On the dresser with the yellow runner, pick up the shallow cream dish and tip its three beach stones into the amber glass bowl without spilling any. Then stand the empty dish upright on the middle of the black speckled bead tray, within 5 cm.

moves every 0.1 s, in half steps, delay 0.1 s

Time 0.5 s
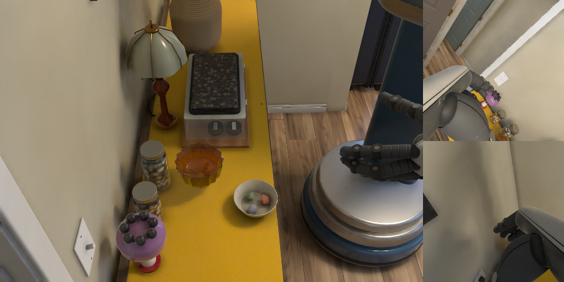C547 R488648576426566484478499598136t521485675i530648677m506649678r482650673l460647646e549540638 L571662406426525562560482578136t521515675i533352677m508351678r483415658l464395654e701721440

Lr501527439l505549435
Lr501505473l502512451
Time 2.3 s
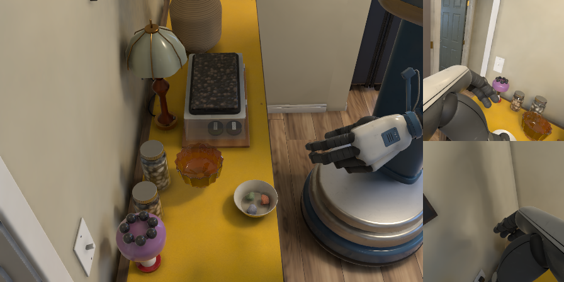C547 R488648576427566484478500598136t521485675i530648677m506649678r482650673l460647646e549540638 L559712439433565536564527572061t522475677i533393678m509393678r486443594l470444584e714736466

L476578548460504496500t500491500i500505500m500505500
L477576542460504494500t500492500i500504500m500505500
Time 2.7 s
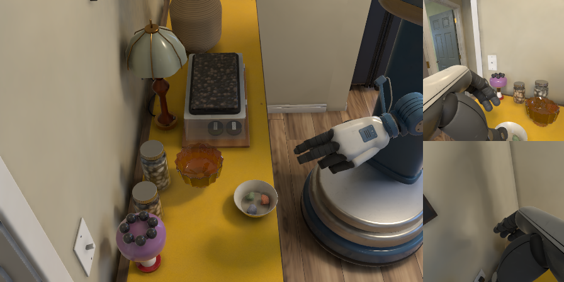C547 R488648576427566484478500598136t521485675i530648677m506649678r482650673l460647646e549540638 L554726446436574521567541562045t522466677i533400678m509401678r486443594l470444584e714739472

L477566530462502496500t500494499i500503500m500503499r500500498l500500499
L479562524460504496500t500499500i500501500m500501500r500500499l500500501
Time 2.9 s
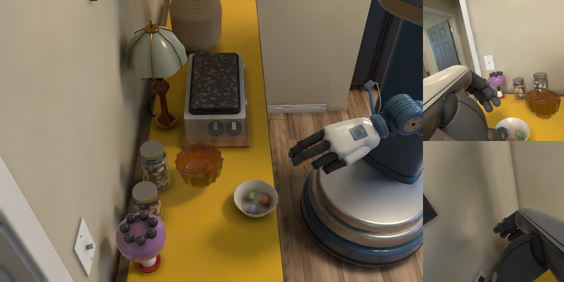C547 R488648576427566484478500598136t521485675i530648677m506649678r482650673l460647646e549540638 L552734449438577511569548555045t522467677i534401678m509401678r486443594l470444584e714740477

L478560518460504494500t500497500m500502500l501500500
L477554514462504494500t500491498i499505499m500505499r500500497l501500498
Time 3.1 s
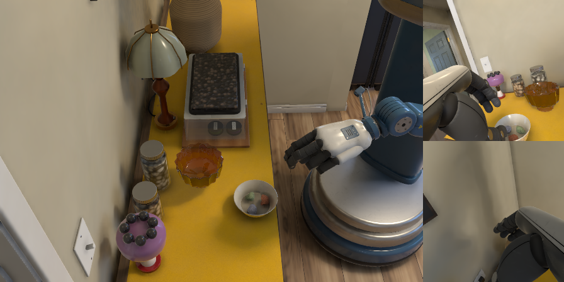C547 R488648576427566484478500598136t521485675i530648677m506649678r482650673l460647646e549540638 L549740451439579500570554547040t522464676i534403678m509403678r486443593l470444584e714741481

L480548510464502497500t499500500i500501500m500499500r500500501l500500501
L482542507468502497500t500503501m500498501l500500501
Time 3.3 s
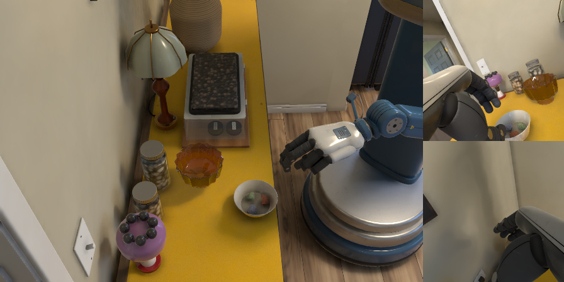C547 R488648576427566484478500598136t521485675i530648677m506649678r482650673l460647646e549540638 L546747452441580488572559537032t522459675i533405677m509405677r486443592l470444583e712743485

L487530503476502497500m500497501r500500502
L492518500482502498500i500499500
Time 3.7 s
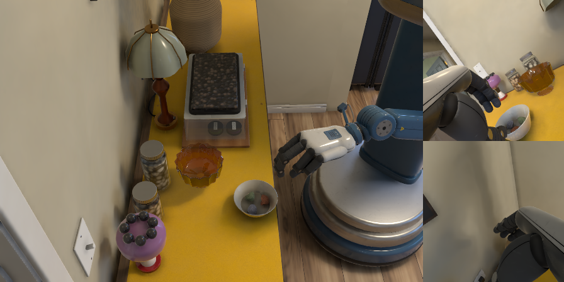C547 R488648576427566484478500598136t521485675i530648677m506649678r482650673l460647646e549540638 L544752452442578478573562527040t522464677i534403678m509403678r486443594l470444585e710743487

L502498498
hold
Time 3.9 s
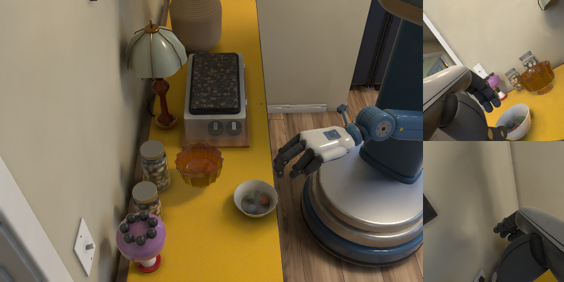C547 R488648576427566484478500598136t521485675i530648677m506649678r482650673l460647646e549540638 L544752451442578478573562527040t522464677i533403678m509403678r486443594l470444584e710744488

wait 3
L504496501
L506494499
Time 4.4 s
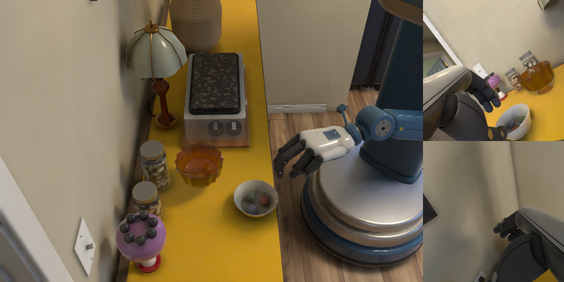C547 R488648576427566484478500598136t521485675i530648677m506649678r482650673l460647646e549540638 L544752451442578478574562527040t522464677i533403678m509403678r486443594l470444584e710744488

hold
hold
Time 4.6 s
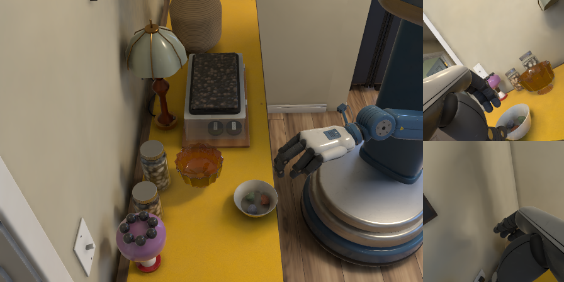C547 R488648576427566484478500598136t521485675i530648677m506649678r482650673l460647646e549540638 L544751451442578478574562527040t522464677i533403678m509403678r486443594l470444584e710744488

L502498500
hold
L500502500t500497500i500501501m500503500
L493520496500500502500t500494500i500504501m500506500
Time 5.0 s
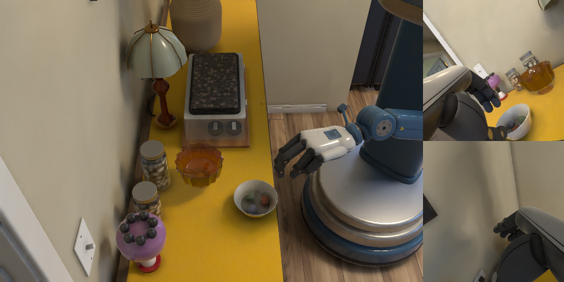C547 R488648576427566484478500598136t521485675i530648677m506649678r482650673l460647646e549540638 L544751451442578478574562527040t522464677i533403678m509403678r486443594l470444584e710743488

L481540492t500494500i500505500
L474560488502498502500t500494500i500507500m500506500
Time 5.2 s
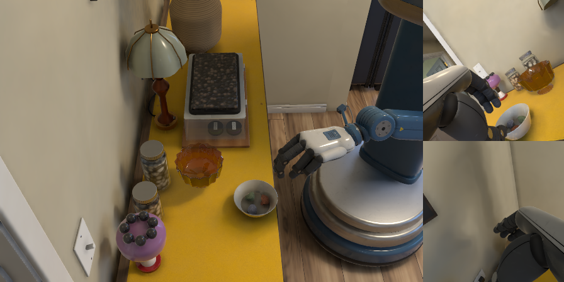C547 R488648576427566484478500598136t521485675i530648677m506649678r482650673l460647646e549540638 L543753451442578478573562527035t522461677i533405679m509406678r486443594l470444584e710744488

L470564488t500495499i500504499m500502499r500500499
L472560488t501488497i499508498m500506498r500500496l500500497
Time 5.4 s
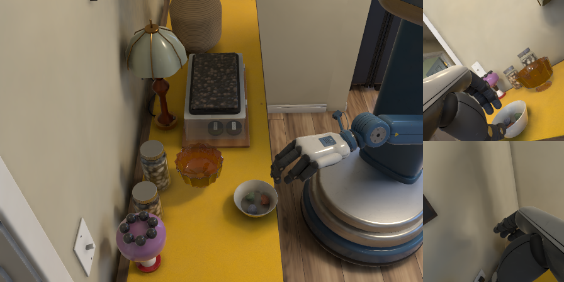C547 R488648576427566484478500598136t521485675i530648677m506649678r482650673l460647646e549540638 L539760450441578478573563528026t522457677i534410679m509410678r486443594l470444584e706744491

L476546489t500498499i500502499m500502499r499500500l501500500
L485534493t499503501i500499501m500500501r500500501l500500501
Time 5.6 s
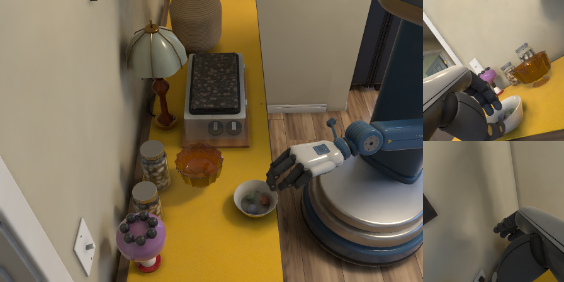C547 R488648576427566484478500598136t521485675i530648677m506649678r482650673l460647646e549540638 L537765449441578478573563528020t522453676i533412677m509411677r486443592l470444584e704744491

L493522496i501497501r500500502
L498508498
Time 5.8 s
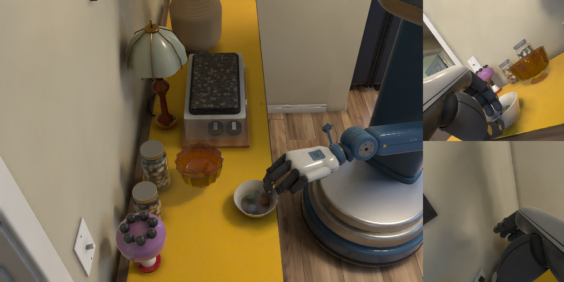C547 R488648576427566484478500598136t521485675i530648677m506649678r482650673l460647646e549540638 L535769448441578478573563528019t522453676i533413678m509413677r486443593l470444584e702744492

hold
Ll501500500
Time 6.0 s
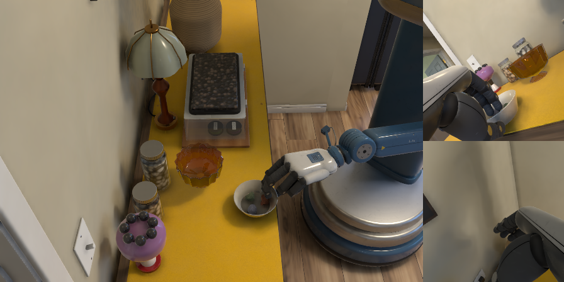C547 R488648576427566484478500598136t521485675i530648677m506649678r482650673l460647646e549540638 L534771448441578478573563528022t521455677i534412678m509412678r486443594l469444584e701744492

Lt500497500i500502500m500502500
Lt500494500i500505500m500505500
Li500505500m500505500
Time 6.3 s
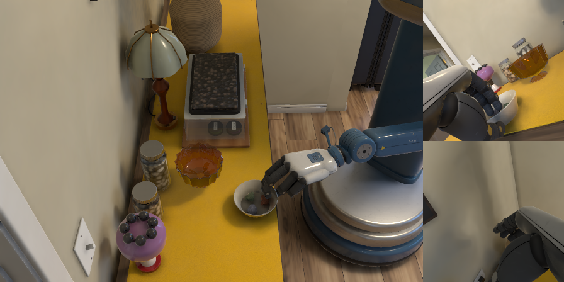C547 R488648576427566484478500598136t521485675i530648677m506649678r482650673l460647646e549540638 L534770448441578478572563528022t521455677i534412678m509412678r486443594l470444585e701744492

Lt500495500i500505500m500505500
Lt500495500i500505500m500505500
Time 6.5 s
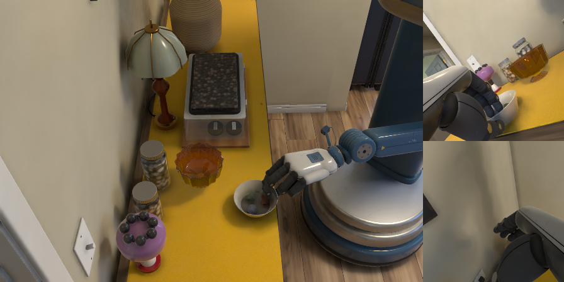C547 R488648576427566484478500598136t521485675i530648677m506649678r482650673l460647646e549540638 L534770448441578478573563528013t521450677i534416678m509416678r486443594l470444584e701744492

Lt500495500i500505500m500505500
Lt500500499i500506500m500506500
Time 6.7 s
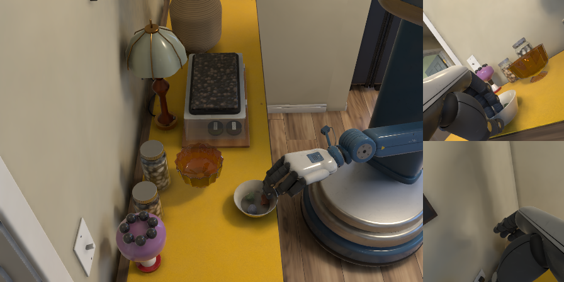C547 R488648576427566484478500598136t521485675i530648677m506649678r482650673l460647646e549540638 L534770448441578478573563528007t521448677i534419678m509420678r486443594l470444584e701744492

Lt500501500i500506500m500506500
Lt500498499i499501499m500501499
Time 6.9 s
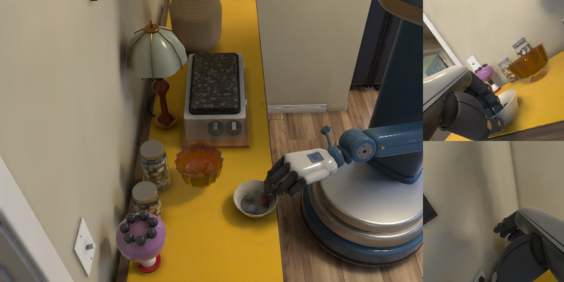C547 R488648576427566484478500598136t521485675i530648677m506649678r482650673l460647646e549540638 L534770448441578478573563528004t521447677i534422678m509422678r486443594l470444584e701745492

Lt501487497i498504498m500503497r500500498l500500499
Lt502475492i497509496m499508495r500500496l500500496
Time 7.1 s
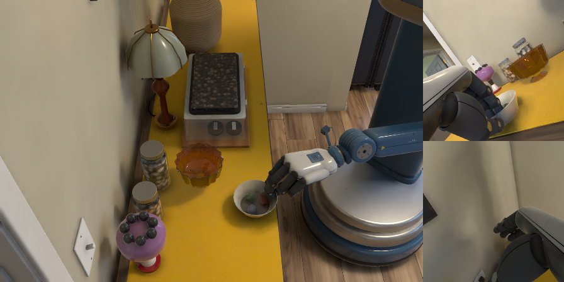C547 R488648576427566484478500598136t521485675i530648677m506649678r482650673l460647646e549540638 L534770448441578478572563528002t521448677i534425678m509425678r486443594l470444584e701744492

Lt504467487i497514494m499514493r500500496l501500496
Li497515493m499515492r500500496l501499496
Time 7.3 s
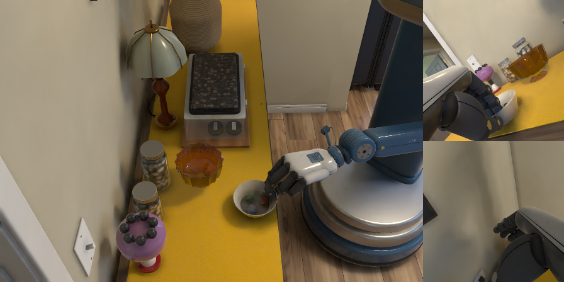C547 R488648576427566484478500598136t521485675i530648677m506649678r482650673l460647646e549540638 L534771448441578478573563528000t521443676i533424678m509424677r486443591l470444582e701744492

Lt503470487i497516493m498516492r500500496l501499496
L502488500498500502500r500499496
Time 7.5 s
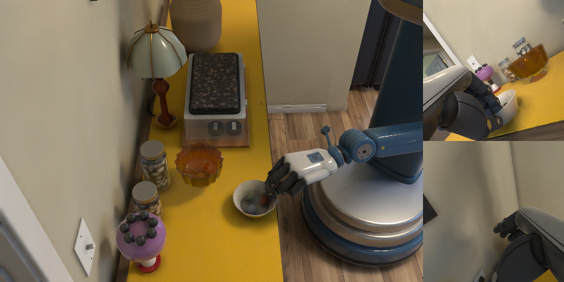C547 R488648576427566484478500598136t521485675i530648677m506649678r482650673l460647646e549540638 L534771448441578478573563528000t522443676i533425677m510425677r486443589l470444580e701744492

L502474500497500504500m498515492r500499496l500499497
L502460502494500509500i496515494r500499496l500499497
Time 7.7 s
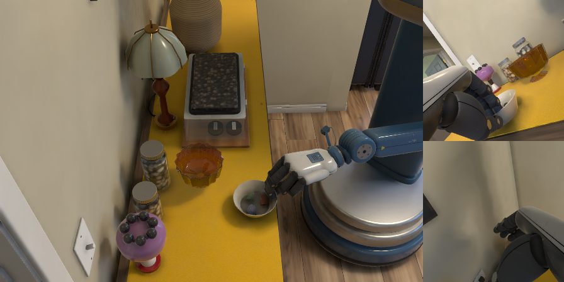C547 R488648576427566484478500598136t521485675i530648677m506649678r482650673l460647646e549540638 L534770448441578477573563528000t521443676i534425677m508425677r486443586l470443578e701745492

L500452502492502517500
L495446505486504520500r499499497l500499497
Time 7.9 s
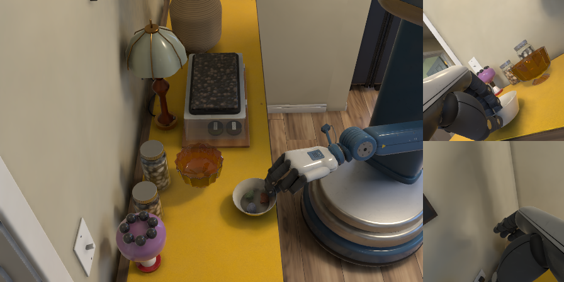C547 R488648576427566484478500598136t521485675i530648677m506649678r482650673l460647646e549540638 L534765448439575476570566526000t521443676i533424678m510425677r486442583l470442575e701745494

L489436504478508518500
L476426507472512506500i497517493r500498498l500499498
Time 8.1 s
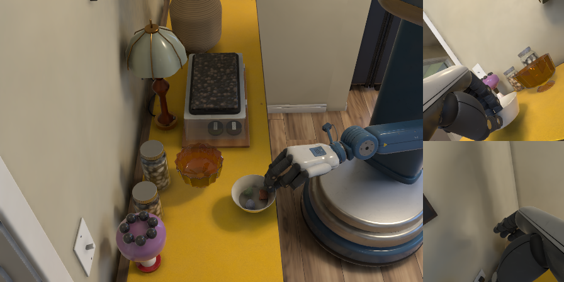C547 R488648576427566484478500598136t521485675i530648677m506649678r482650673l460647646e549540638 L532760448433570473566572522000t521442676i533424678m510424678r486442581l469442574e702745494

L462422506473516492500
L449424508473516482500r500498499
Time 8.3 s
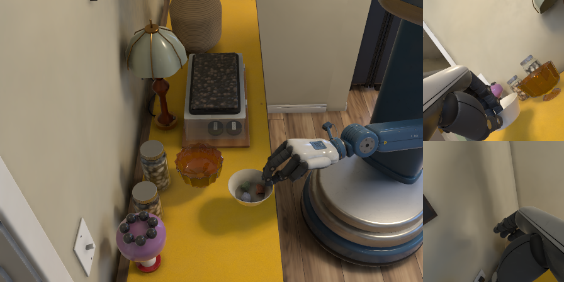C547 R488648576427566484478500598136t521485675i530648677m506649678r482650673l460647646e549540638 L531754449431566470566574514000t521442676i533424678m510424678r486441581l469441573e701744492

L443430509476516479500
L440440514476516479500
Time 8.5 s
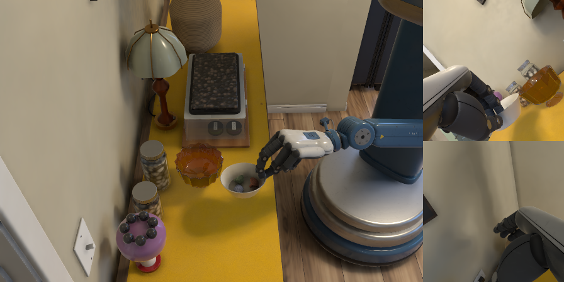C547 R488648576426566484478500598136t521485675i530648677m506649678r482650673l460647646e549540638 L525747449434567467570571504000t522442676i534424678m510424678r486440580l469441572e697741480

L438446514476514479500
L438454516476514479500
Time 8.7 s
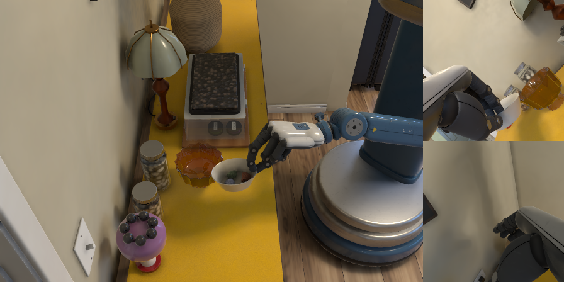C547 R488648575427566484478499598136t521485675i530648677m506649678r482650673l460647646e549540638 L518740451438570463577564492000t522442676i534424678m510424678r486439580l469441572e686735465

L440460514476514477500
L446468513478514477500
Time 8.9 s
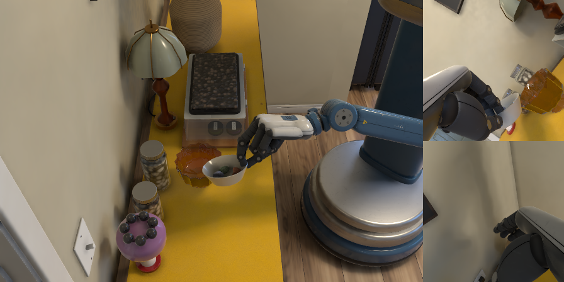C547 R488648576426566484478499598136t521485675i530648677m506649678r482650673l460647646e549540638 L513737452441570460580558485000t521442676i534424678m510424678r486439580l469441572e682732462

L455478511482512480500i496515493m497518490r499499499
L466486507487510485500
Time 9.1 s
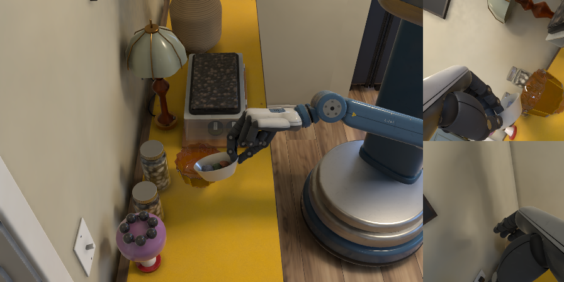C547 R488648576426566484478500598136t521485675i530648677m506649678r482650673l460647646e549540638 L507734453445572457584550477000t521442676i534425678m510423678r486439580l469441572e674726455

L478488506490506490500e459464471
L489490504493504494500
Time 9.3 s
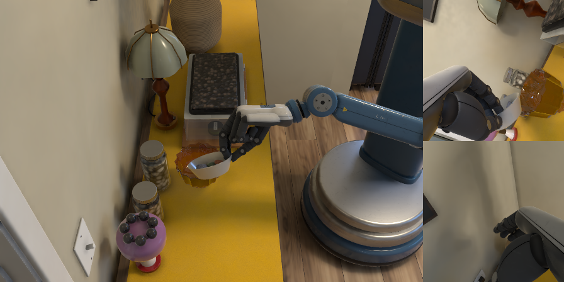C547 R488648576426566484478499598136t521485675i530648677m506649678r482650673l460647646e549540638 L503733454448572454586543472000t520442676i533425678m507424678r485439579l469441572e668721451

hold
hold
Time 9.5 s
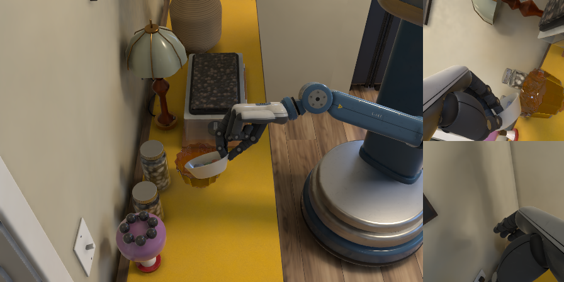C547 R488648576427566484478499598136t521485675i530648677m506649678r482650673l460647646e549540638 L502733454450572453586540469000t520442676i533425677m506424678r485439579l469441572e665719449

hold
hold
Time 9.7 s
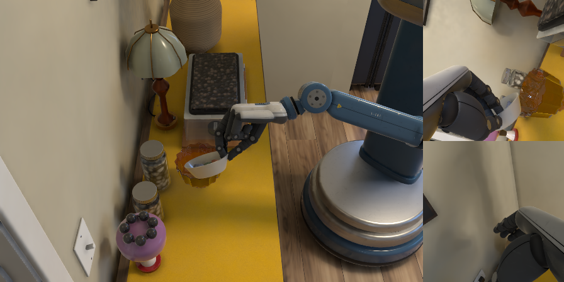C547 R488648576427566484478500598136t521485675i530648677m506649678r482650673l460647646e549540638 L501733454450572453586540469000t520442676i533425677m506424678r485439579l469441572e665718448

L498496502495504497500
L493494503486508491500
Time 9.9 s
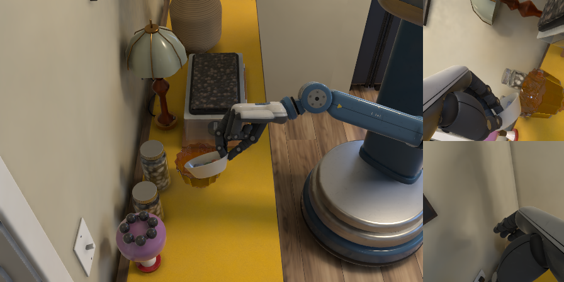C547 R488648576427566484478500598136t521485675i530648677m506649678r482650673l460647646e549540638 L501733454450572453586540469000t520442676i533425677m506424678r485439579l469441572e665718448

L489494506476512487500
L488496510473514484500
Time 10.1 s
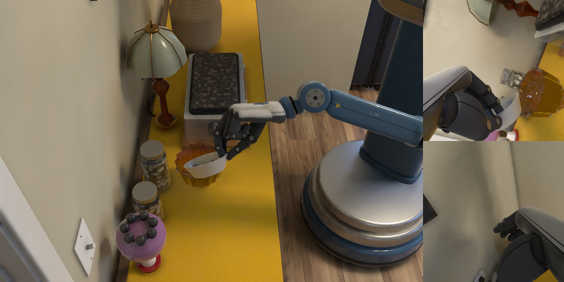C547 R488648576426566484478500598136t521485675i530648677m506649678r482650673l460647646e549540638 L500732454451571450587534464000t520442676i533425677m506423678r485439579l469441572e662714445

L487498512469516481500
L487496512469518483500
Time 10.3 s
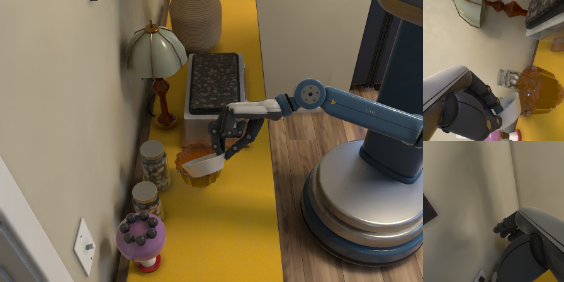C547 R488648576426566484478500598136t521485675i530648677m506649678r482650673l460647646e549540638 L499733455452569446587527458000t520442676i533425677m506423678r485439579l469441572e660712444

L488498510468518485500
L488502510468518487500
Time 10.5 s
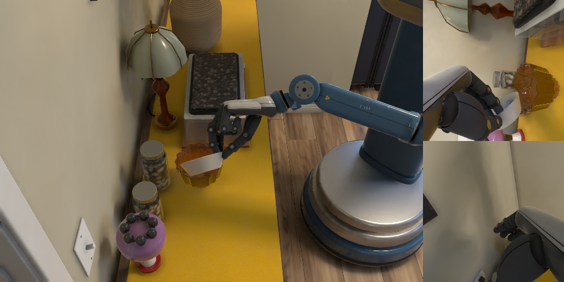C547 R488648576427566484478500598136t521485675i530648677m506649678r482650673l460647646e549540638 L497732456453564440585514449000t520442676i533425677m506423678r485439579l469441572e654706440

L488500510468518487500
L490496510468520489500
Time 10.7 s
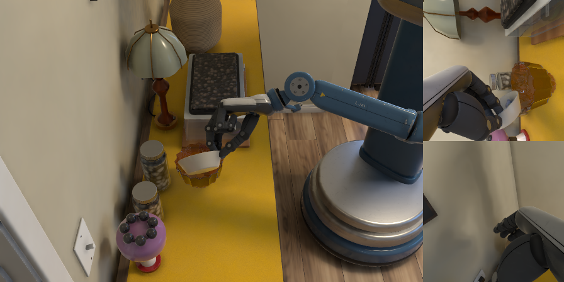C547 R488648576426566484478500598136t521485675i530648677m506649678r482650673l460647646e549540638 L495733456452559435582504443000t520442676i533425677m506423678r485439579l469441572e651702439

L492494511467518493500
L494498511468518495500
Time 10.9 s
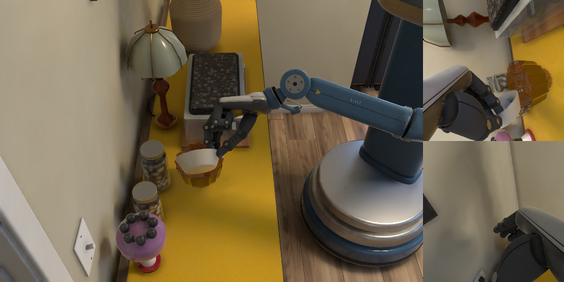C547 R488648576426566484478500598136t521485675i530648677m506649678r482650673l460647646e549540638 L494732457449553432578493437000t520442676i533425677m506423678r485439579l469441572e649699437

L495500513470518496500
L498498512470516498500
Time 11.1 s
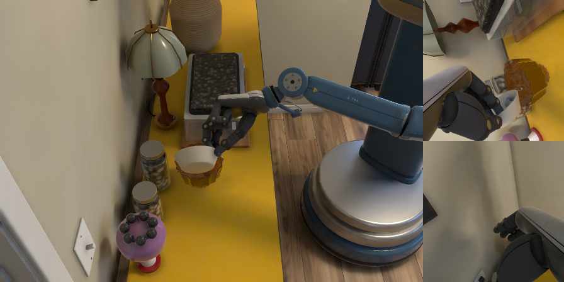C547 R488648576427566484478499598136t521485675i530648677m506649678r482650673l460647646e549540638 L493732458447547430575487435000t520442676i533425677m506423678r485439579l469441572e648698437

L500498512471514500500
L500498512471514500500t503471488
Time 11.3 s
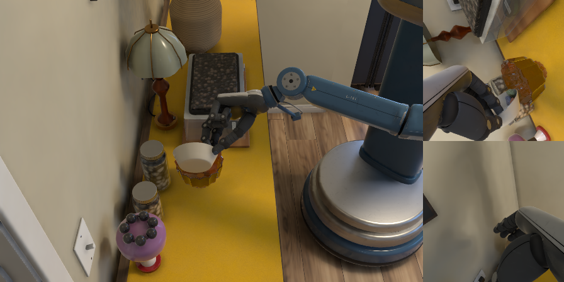C547 R488648576426566484478500598136t521485675i530648677m506649678r482650673l460647646e550540638 L492732459443540428571479433000t520442676i533425677m506424678r485439579l469441572e647696436

L501498513473514501500
L503500513473514503500
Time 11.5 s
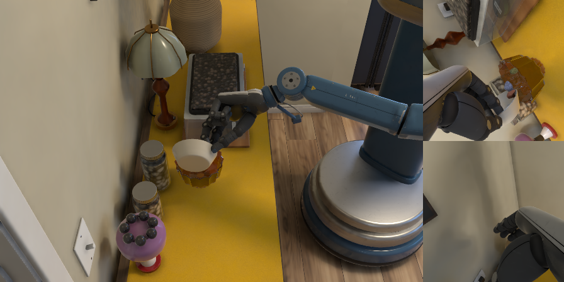C547 R488648576427566484478500598136t521485675i530648677m506649678r482650673l460647646e550540638 L492732460440533427568472432000t520442676i533425677m506424678r485439579l469441572e646695436

L503502513472512506500
L503502513472510506500
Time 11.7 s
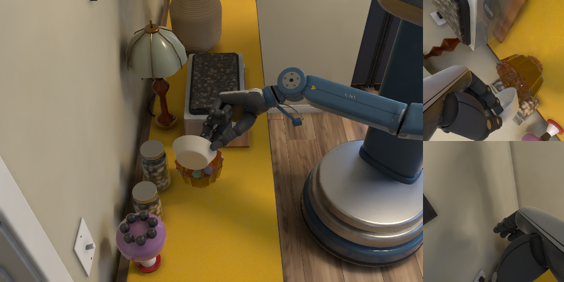C547 R488648576427566484478500598136t521485675i530648677m506649678r482650673l460647646e550540638 L491732461435523427564465432000t520443676i533425677m506424678r485439579l469441572e646695436

L505504513472510506500e499506506
L508504512474510507500e501506504
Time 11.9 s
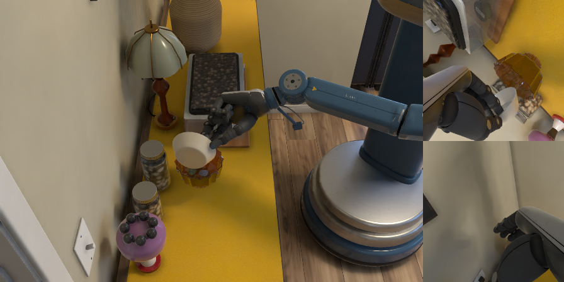C547 R488648576427566484478500598136t521485675i530648677m506649678r482650673l460647646e550540638 L491732462433517428563461433000t520443676i533425677m506424678r485439579l469441572e647696437

L508504510478508508500e503510507
L507502507484504507500
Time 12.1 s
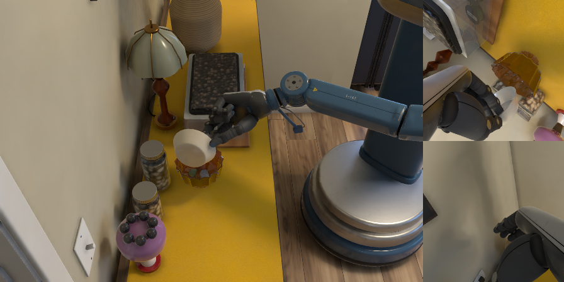C547 R488648576427566484478500598136t521485675i530648677m506649678r482650673l460647646e549540638 L491732464430509429561456435000t520443676i533425677m506424678r485439579l469441572e647696437

L505500505491502504500
hold
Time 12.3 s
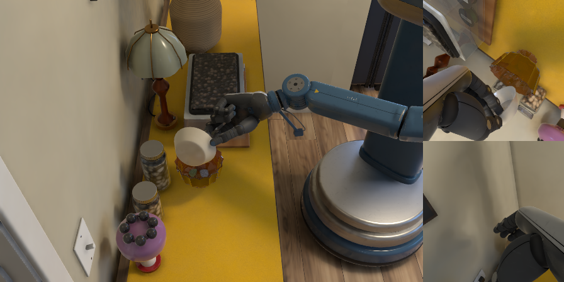C547 R488648576427566484478500598136t521485675i530648677m506649678r482650673l460647646e549540638 L492732465429503430561453436000t520443676i533425677m506424678r485439579l469441572e648698437

hold
L502496498
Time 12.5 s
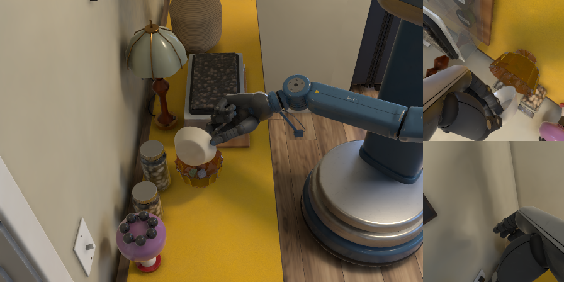C547 R488648576427566484478500598136t521485675i530648677m506649678r482650673l460647646e549540638 L492733465429501430561453437000t520443676i533425677m506424678r485439579l469441572e648698437

hold
hold
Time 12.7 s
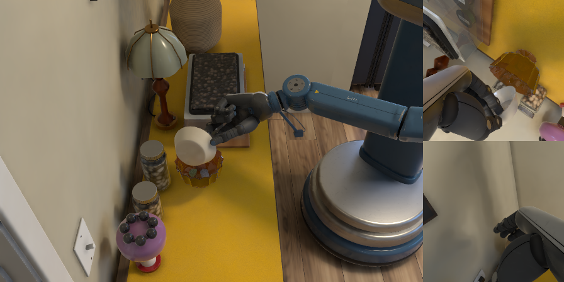C547 R488648576427566484478500598136t521485675i530648677m506649678r482650673l460647646e549540638 L492733465429501430561453437000t520443676i533425677m506424678r485439579l469441572e648698437

hold
hold
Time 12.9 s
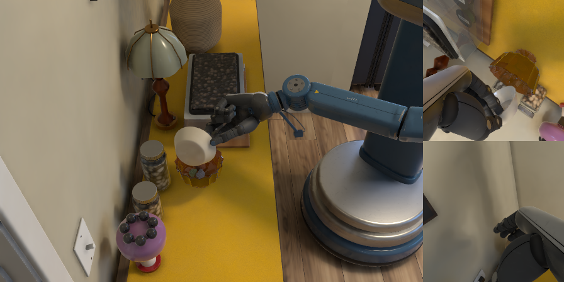C547 R488648576427566484478500598136t521485675i530648677m506649678r482650673l460647646e549540638 L492733465429502430561453437000t520443676i533425677m506424678r485439579l469441572e648698437

L504496501498500502500
hold
